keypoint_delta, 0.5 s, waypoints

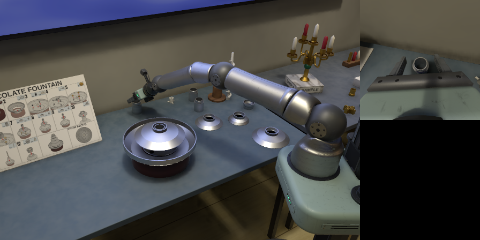R -211 791 1423, -58 62 53, 68 0 74, 74. Base. Camera 874, 0 54 84, 100 -1 0

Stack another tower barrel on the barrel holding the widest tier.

R500542500499499500499499500 B500500500
